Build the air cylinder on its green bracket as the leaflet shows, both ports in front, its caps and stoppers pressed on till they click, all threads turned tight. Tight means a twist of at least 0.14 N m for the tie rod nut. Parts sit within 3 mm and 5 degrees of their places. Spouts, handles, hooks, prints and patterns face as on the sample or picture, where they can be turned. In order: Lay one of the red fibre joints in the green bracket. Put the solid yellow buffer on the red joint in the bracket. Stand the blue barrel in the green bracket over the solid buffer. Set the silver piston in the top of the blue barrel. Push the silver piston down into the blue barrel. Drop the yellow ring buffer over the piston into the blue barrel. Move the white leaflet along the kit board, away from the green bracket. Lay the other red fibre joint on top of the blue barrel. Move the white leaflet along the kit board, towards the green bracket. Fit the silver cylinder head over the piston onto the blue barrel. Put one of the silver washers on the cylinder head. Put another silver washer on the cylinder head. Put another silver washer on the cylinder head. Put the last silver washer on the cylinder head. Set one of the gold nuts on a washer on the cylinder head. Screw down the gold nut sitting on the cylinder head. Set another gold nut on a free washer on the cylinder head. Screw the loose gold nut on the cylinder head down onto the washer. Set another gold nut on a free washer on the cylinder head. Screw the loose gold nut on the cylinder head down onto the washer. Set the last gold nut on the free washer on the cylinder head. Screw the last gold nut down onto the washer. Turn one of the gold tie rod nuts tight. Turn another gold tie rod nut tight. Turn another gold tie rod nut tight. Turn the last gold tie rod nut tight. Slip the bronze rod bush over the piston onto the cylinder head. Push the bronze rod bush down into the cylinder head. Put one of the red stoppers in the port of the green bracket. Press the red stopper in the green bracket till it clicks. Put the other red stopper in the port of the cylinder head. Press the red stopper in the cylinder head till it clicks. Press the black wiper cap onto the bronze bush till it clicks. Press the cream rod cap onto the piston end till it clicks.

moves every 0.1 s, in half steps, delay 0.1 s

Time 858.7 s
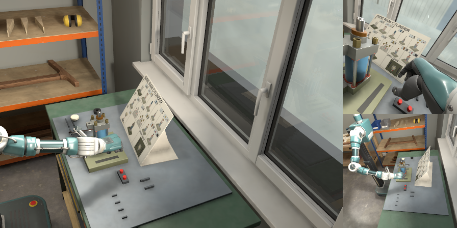C534 R452752543506589544580469551017t515525625i515569627m506544574r490540566l478539559e358692481

R516532486509530525500
R516534486508528523500
R514534487508528523500
R514534487508528523500
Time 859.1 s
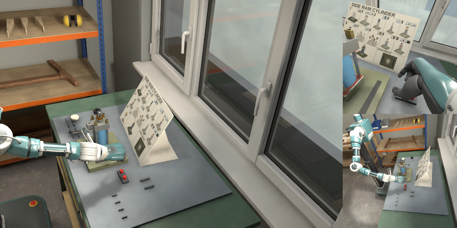C534 R456759540501587550593481531017t515525625i515569627m506544574r490540566l478539559e361693484

R514532487508528523500e522498514
R514530487508528523500
R512526487507524519500
R507522491505518515500
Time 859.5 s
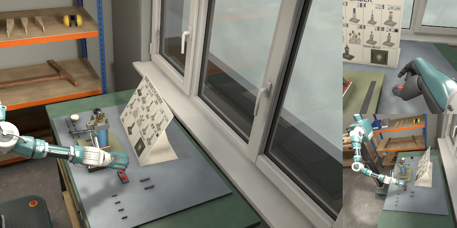C534 R459766537497583556599495511017t515525625i515569627m506544574r490540566l478539559e365693486

R503514497503512509500
R500506500502506506500
R498500501
hold
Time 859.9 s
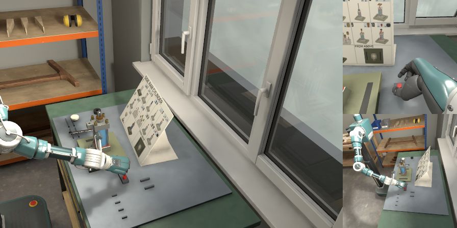C534 R460768537496582558600500506017t515525625i515569627m506544574r490540566l478539559e366693488

hold
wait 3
R497510499499502498500
R499520496
R499526498
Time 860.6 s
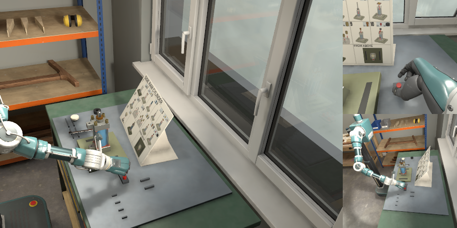C534 R460770536497582557600500505017t515525625i515569627m506544574r490540566l478539559e366695489

R502524499
R500524500
R496520501
hold
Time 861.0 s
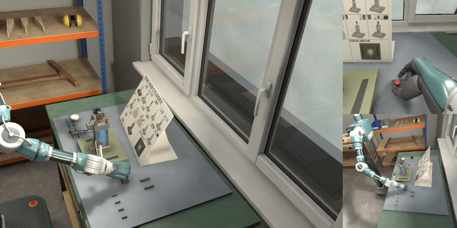C534 R460776535497582557600500505017t515525625i515569627m506544574r490540566l478539559e366699494

hold
R498500501498500501500
hold
hold
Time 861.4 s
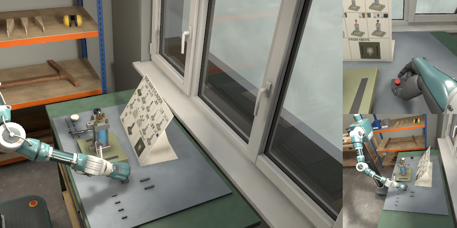C534 R460776535497582557600500505017t515524625i515569627m506544574r490540566l478539559e366699494

Rt500504500i501492500
Rt500506500i501490500
Rt500501500i501489500
Rt500503499i501493499
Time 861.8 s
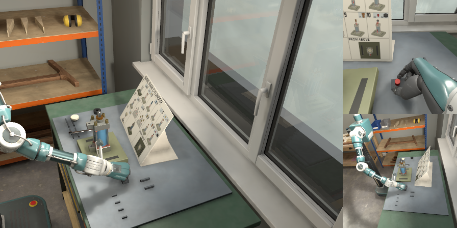C534 R461776535497582557600500505011t516527625i516563627m506544574r490540566l478539559e366699494

Rt500510498i502487497m500500499r500500498l501500499
Rt500513497i502487496m500500497r500500497l501500497
Rt500513497i501488496
Rt500514496i501486494m500500497r500500497l500500497
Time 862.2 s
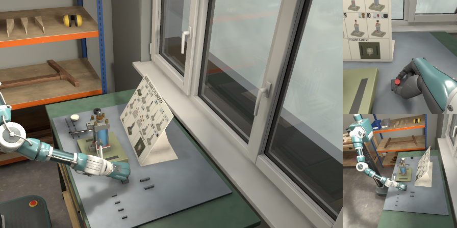C534 R461776535497582557600500505007t516529625i516558627m506544571r490540564l479539557e366699494

Rm500500497r500500497
Rm500500497r500500497l500501498
hold
R496498499m500500497r500500497l501501498
R496486499
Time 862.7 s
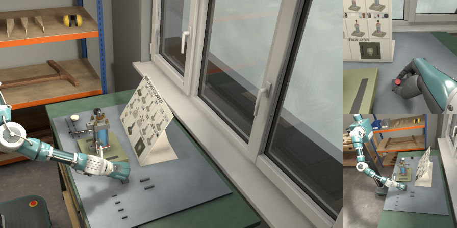C534 R461776536497582557600500505007t515529624i516559626m507544568r490540560l479540554e366698494

R496468501m500500497r500501497l500501498
R498446501
R496430499t501509498i502490497m500500497l500501498
R496414499t501506499i501493498m500501498r499501499e509436442
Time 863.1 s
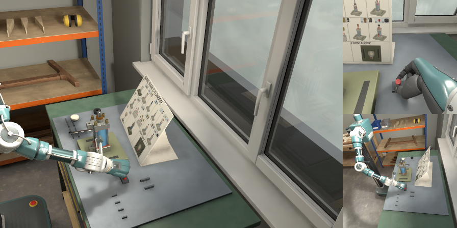C534 R461768535497582557600500505004t515532624i516557626m507544565r491541557l479541552e366692487

R496398501t501505499i501494498m500501500r499502500l500500501e512420438
R498386501t501507498i501492497m500500501
R497384503500500500500t501509498i501491497
R496384501t501510497l500500499
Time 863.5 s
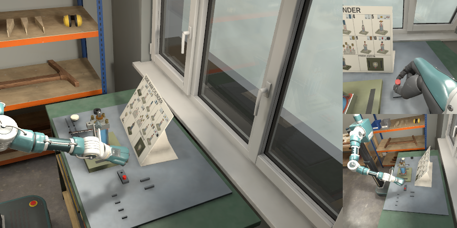C534 R461747535498582557600499505005t515531624i516557625m507545564r490543557l478542552e368674474

R496386501t501511497i502490497m500500499r500500499
R496392501t501512497i502488496
R497406503
R497428503r500501499
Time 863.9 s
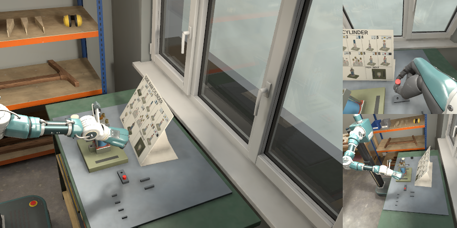C534 R460724535498582557600500505004t515532624i516557626m507545564r490543557l478542551e368658468

R497450503t500508498i501491497
R496472501t500505499i501494499r500500501l501500501
Rm500500502r500499502
Ri501494498l501499502
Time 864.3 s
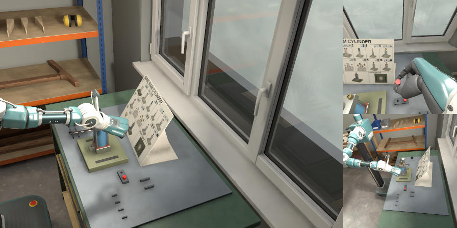C534 R460715535497582557600500505005t514531624i516557626m507545563r490543557l478542552e368654467

Rm500500502r500499502
B500501500
B500509501
B500524502
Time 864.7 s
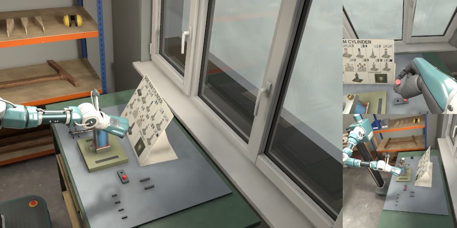C534 R460716536497582557600500505005t514531625i516557626m507545566r490542559l479541553e368654468

B501540502
B501552503
B501556504
B501553504
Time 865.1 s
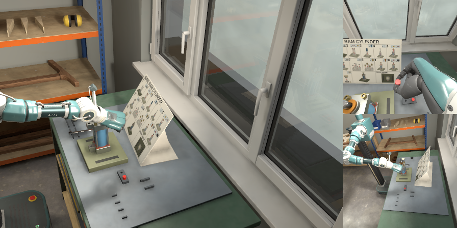C534 R454715553497582557600500506005t514531625i516557626m507545566r490542559l479541553e361653486

B501542503
B501527502
hold
hold
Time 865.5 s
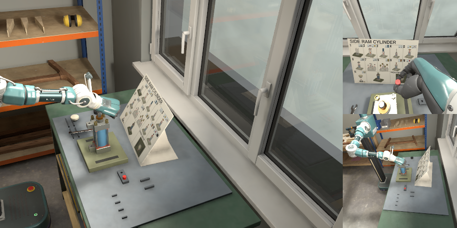C534 R447715570497582557600500507005t514531625i516557626m507545566r490542559l479541553e357654499

hold
hold
hold
hold
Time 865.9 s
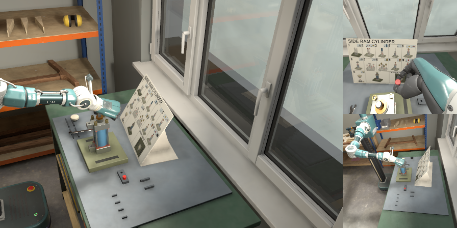C534 R448716567496582557600500507005t514531625i516557626m507545566r490542559l479541553e357654498

hold
hold
hold
hold
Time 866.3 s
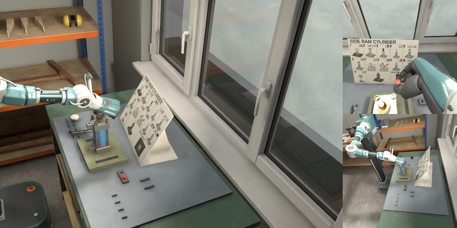C534 R448716568496582557600500507005t514531625i516557626m507545566r490542559l479541553e357654498

Rt502507498i501495498m500499501l500500501
hold
Re492524501
Re488538502
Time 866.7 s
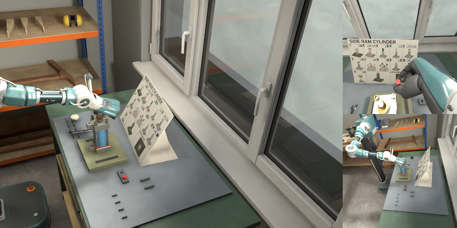C534 R448715568496582557600500507004t515531624i516558626m507544567r490542559l478541554e356655498

Rt500505499e484546503
R498496501e484554508
Re483562512
Re482564515
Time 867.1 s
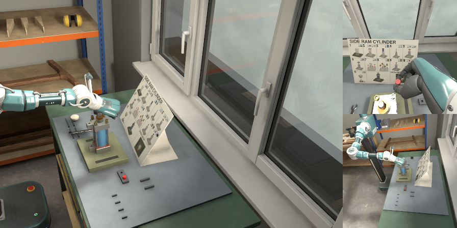C534 R448715568496582557600500507005t515531624i516558626m507544567r490542559l478541554e353665499

Re488548513
hold
hold
hold
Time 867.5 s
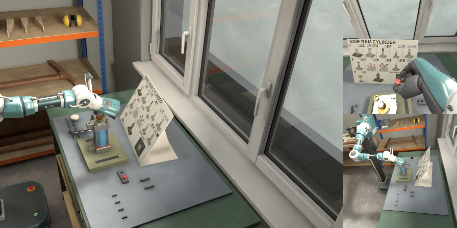C534 R448716568496582557600500507005t515531624i516558626m507544567r490542559l478541554e351671501

R493506486499506498500
R486516465500512500500
R478526442500520500500
R471534430500526500500e445498477
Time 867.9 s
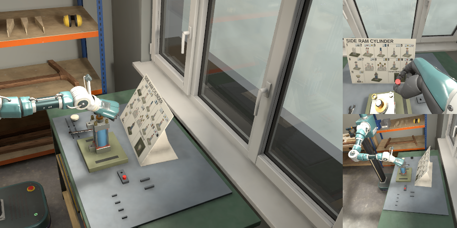C534 R447718563499582557600500501005t515531624i516558626m507544567r490542559l478541554e347669498

R467542418500530500500e432516481
R464546415500532500500t500507498
R459550425500534500500t500508498i501493498l500500499
R456550446500536500500t500509498i501491498m500501498r500501499
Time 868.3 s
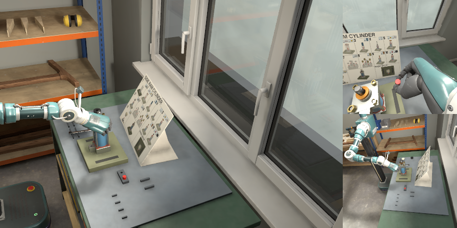C534 R440727546512582556598500480004t515531624i516558626m507544567r490542559l478541554e332675495

R451552475498538501500t500510497i501490497r500501498l500501498
R446552504497538499500t500508497i501491497m500501498r500501498
R443552537499538498500t501509497i502490496m500500498r500500498
R443550560499536498500t501508498i502492498
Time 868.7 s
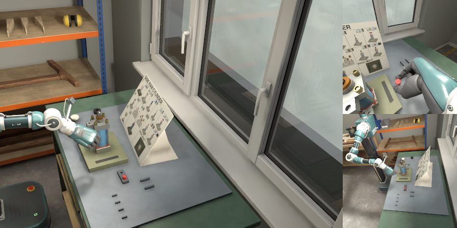C534 R430738541526582550589500454005t514532624i516557626m507545565r490543557l478541552e314695507

R444546577500534500500t501507498i501493498
R444544583500532500500t501509498i501492498
R449542577500530500500t501507498i501493497e442566626
R454540563498526501500t501505499i501494498m500500501r500500501e454540599
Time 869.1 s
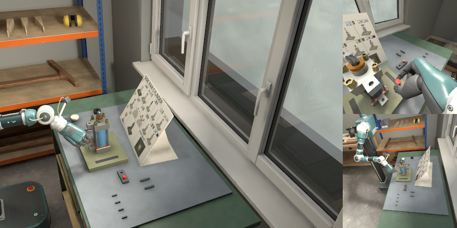C534 R419749557538582543575500434004t514532624i516558626m507545563r490542557l478541552e299714534

R464536538498520501500m500500502r500500502l501499501e469516551
R476530517500514500500m500500503e482500515
R486520503l501499502e493496498
Re497498497
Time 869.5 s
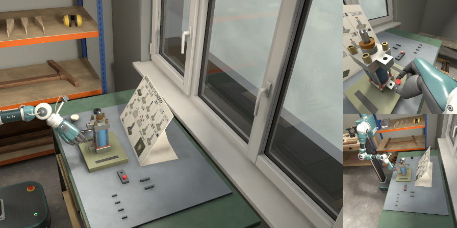C534 R413756564543582537566500425005t515531624i516558626m507544566r490542558l479541553e295716541

hold
hold
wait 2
R500500500
hold
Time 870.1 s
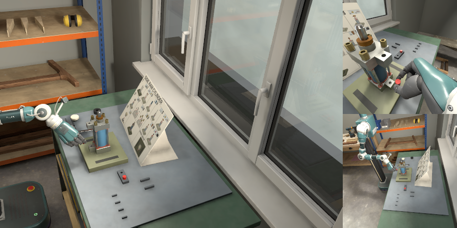C534 R412756563543582537566500425005t515531624i516558626m507545566r490542559l479540554e295716541

hold
R501498502
hold
hold
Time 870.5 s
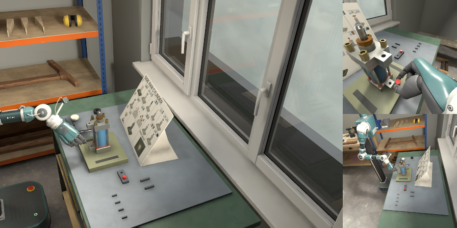C534 R413756563543582537566500425005t515531624i516558626m507545566r490542559l479540554e295716541

R510504509
R522510515
R531514521503500501500
R530514519e537508504
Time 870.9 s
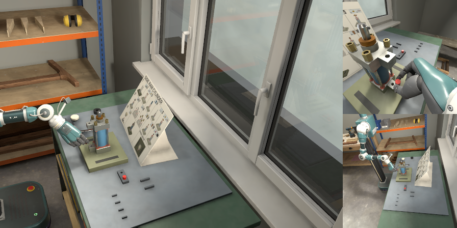C534 R417758566542582538566501425005t515531624i516558626m507545566r490542559l479540554e299718543

R522516514501498502500e530506500
R511520507e516504503
R501516504e506502504
Re503500501
